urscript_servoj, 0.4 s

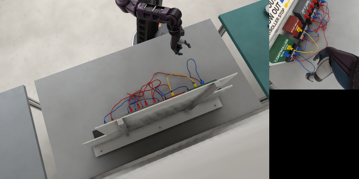R joints -54 51 60 128 60 -79 149, 307 -464 1103, 80 20 -56, -37 -58 -73, 28, tips 12 12 104, 13 68 105, 5 36 62, -9 34 55, -18 33 50. Torso joints 824. Base. Camera 338 -1033 2058, -16 26 -95, 88 48 -2
servoj([-0.9338, 0.8975, 1.0414, 2.2366, 1.0422, -1.3735, 2.6021])
rq_move(167)
set_thumb([0.012, 0.012, 0.104])
set_index([0.013, 0.068, 0.105])
set_middle([0.005, 0.036, 0.062])
set_ring([-0.009, 0.034, 0.055])
set_little([-0.018, 0.033, 0.050])
set_torso([0.824])
set_base([0.000, 0.000, 0.0000])

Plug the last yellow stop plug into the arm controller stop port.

servoj([-1.0527, 0.8390, 1.1827, 2.3220, 1.1547, -1.3610, 2.4897])
rq_move(166)
set_thumb([0.013, 0.011, 0.104])
set_little([-0.017, 0.033, 0.050])
set_base([0.000, 0.000, 0.0004])
